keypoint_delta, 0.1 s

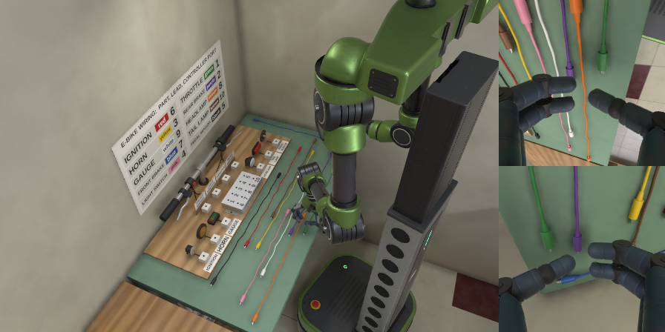R 300 1347 1394, -16 93 34, -90 -28 34, 12, tips 0 -15 130, 12 14 131, -12 14 131. L 116 1339 973, -36 93 -5, 78 27 -56, 12, tips 0 15 129, 12 -14 131, -12 -14 131. Base. Camera 1390, -5 72 70, 100 7 0

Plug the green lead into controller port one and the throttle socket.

R521502491510501499501501500t500499500i500500500m500500500 L510510511508501484498500484t500500500i500500500m500500500 B500500500
